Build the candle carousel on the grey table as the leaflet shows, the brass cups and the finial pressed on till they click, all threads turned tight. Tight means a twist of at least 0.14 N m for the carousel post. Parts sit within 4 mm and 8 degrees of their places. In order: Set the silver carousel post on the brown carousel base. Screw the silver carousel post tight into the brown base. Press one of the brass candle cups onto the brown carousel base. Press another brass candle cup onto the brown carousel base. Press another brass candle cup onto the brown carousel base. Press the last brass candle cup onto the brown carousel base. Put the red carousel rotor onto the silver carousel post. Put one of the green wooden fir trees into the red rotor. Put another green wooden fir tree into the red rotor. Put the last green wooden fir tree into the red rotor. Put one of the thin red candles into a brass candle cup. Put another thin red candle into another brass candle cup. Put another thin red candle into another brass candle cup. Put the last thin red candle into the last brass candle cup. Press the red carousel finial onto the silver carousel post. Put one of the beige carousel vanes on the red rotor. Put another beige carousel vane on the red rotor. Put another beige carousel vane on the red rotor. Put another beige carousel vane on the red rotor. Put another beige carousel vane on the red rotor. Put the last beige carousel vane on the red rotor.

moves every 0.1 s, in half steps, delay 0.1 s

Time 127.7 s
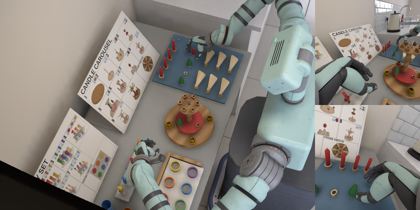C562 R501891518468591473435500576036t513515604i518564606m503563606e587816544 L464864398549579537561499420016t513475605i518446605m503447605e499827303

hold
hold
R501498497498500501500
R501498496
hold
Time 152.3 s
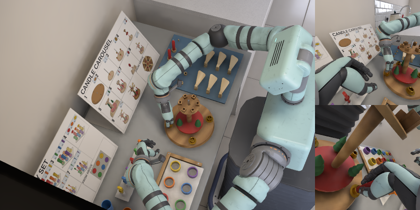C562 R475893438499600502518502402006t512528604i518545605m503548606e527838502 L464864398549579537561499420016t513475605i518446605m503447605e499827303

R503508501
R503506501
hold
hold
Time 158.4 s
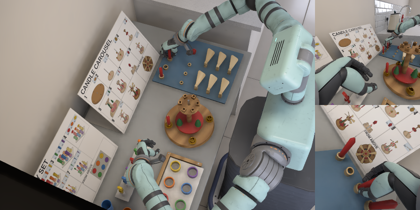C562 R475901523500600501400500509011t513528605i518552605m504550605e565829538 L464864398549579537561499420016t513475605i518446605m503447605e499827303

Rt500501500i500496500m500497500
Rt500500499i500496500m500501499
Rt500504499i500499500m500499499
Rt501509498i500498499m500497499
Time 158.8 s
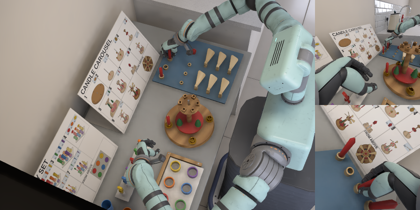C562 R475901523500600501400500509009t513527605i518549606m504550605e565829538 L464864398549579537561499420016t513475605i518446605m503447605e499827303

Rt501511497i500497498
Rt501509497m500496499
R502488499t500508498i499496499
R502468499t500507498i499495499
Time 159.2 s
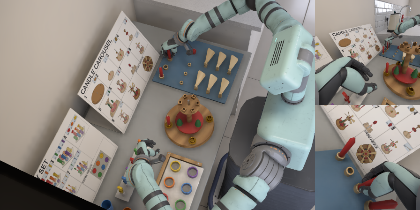C562 R475901523500600501400500509007t513530604i518550605m504549606e565829538 L464864398549579537561499420016t513475605i518446605m503447605e499827303

R495450491498500501500
R483438476
R468432452
R451430428
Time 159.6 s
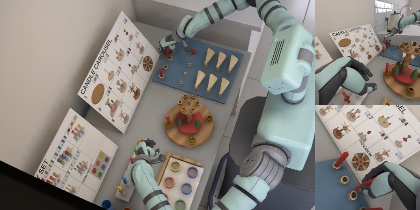C562 R471888518500600500400500509007t513530605i518550605m504549606e562824538 L464864398549579537561499420016t513475605i518446605m503447605e499827303

R442434408
R441442396501500502500e423488462
R448448389
R455454385t500508497i500495498m500495498
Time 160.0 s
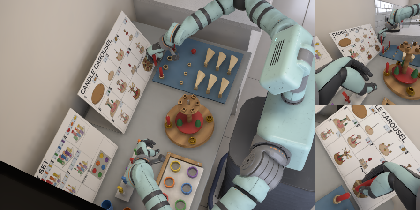C562 R458876496499600500400499509007t513530605i518550605m504549606e546821531 L464864398549579537561499420016t513475605i518446605m503447605e499827303

R462458382t500507498m500496498
R470460379501498502500i500496498
R477464377t500508498
R487470373499500503500t500510497i499496498m500496498
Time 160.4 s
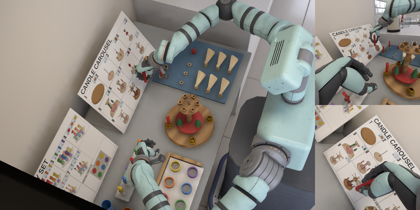C562 R450868469499600501400499508007t513529605i518549605m503548605e531820517 L464864398549579537561499420016t513475605i518446605m503447605e499827303

R501476372t500511497i499495499
R516480373e450488426
R532484376501500502500i500494498m501495498
R549494381
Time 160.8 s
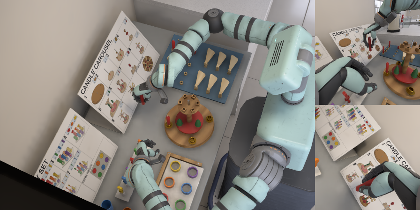C562 R453864441498600501400498509006t513530605i518550605m503549605e520818501 L464864398549579537561499420016t513475605i518446605m503447605e499827303

R570504392499500503500
R589516411
R604528433
R614538455
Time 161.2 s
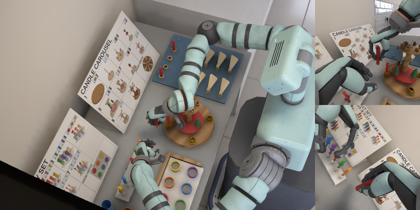C562 R471868421496600500400496509006t513530605i518549605m504549605e516820491 L464864398549579537561499420016t513475605i518446605m503447605e499827303

R615548478
R609558497
R591560510
R565556515e513534508
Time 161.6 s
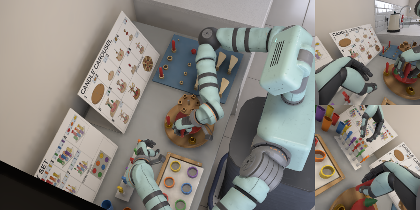C562 R493880418496600500400496509006t513530605i518549605m504549605e518829491 L464864398549579537561499420016t513475605i518446605m503447605e499827303

R541548513t500509497i499496499e510526505
R520538508t500508497
R508524504500500500500t500507498i499497499m500496498
R503510501
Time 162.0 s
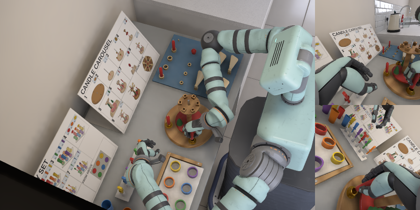C562 R499889420496600500400496509007t513530605i518550605m504549605e520834492 L464864398549579537561499420016t513475605i518446605m503447605e499827303

R503500501
hold
hold
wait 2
R501496504
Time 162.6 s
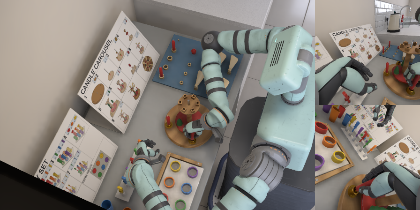C562 R499889420496600500400496509007t513529605i517550605m503548605e521834492 L464864398549579537561499420016t513475605i518446605m503447605e499827303

hold
hold
hold
R504498499501500497500
R504502499502500495500
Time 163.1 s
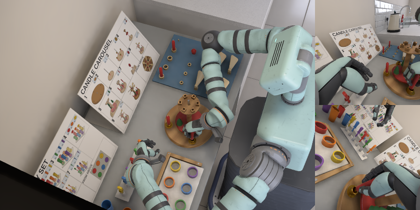C562 R499889420496600500400496509007t513529605i517550605m503548605e521834492 L464864398549579537561499420016t513475605i518446605m503447605e499827303

R502502499501500496500
R503500501
R503500501499500498500
R503502501
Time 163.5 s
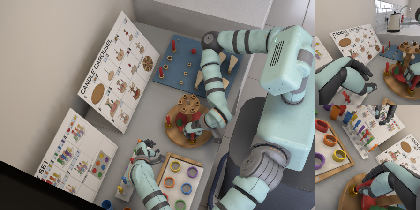C562 R499890420500600501400499509007t513529605i517550605m503548605e520834491 L464864398549579537561499420016t513475605i518446605m503447605e499827303

R503504501t499508497
R503506501
R503508501
R503510501
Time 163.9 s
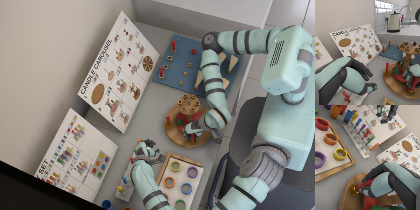C562 R499892420500600501400500509007t512530604i517550605m503549605e521835491 L464864398549579537561499420016t513475605i518446605m503447605e499827303

R504510501
R504508501
R503504501
R503500501
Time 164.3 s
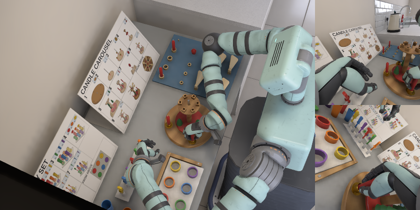C562 R499894420500600501400500509007t512530604i517550605m503549605e521836491 L464864398549579537561499420016t513475605i518446605m503447605e499827303

hold
R503498501
hold
Rt500503499i500498499m500498499
Rt500501500i500500501m500500501
Rt500499500i500501500m500501500
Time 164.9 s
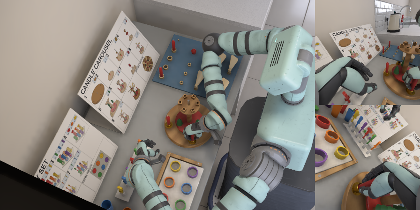C562 R499894420500600501400500509008t512529604i517550605m503549605e521837491 L464864398549579537561499420016t513475605i518446605m503447605e499827303

Rt500499500i500502500m500502500
Rt500498500i500502500m500502500
Rt500497500i500503500m500503500
Rt500491500i500508500m500509500
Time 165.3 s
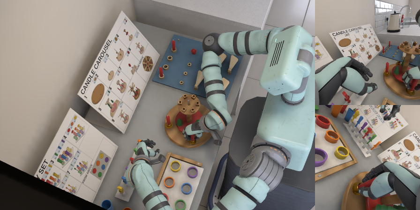C562 R499895420500600501400500509012t512527605i517552605m503551605e521837491 L464864398549579537561499420016t513475605i518446605m503447605e499827303

hold
hold
hold
hold
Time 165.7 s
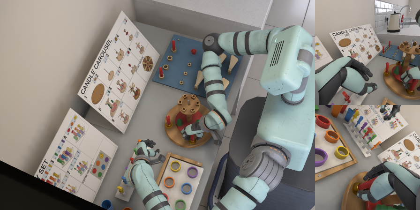C562 R499895420500600501400500509028t512519605i517560605m503560605e521837491 L464864398549579537561499420016t513475605i518446605m503447605e499827303

hold
R497492492
R489482476
R473468467
R451454469
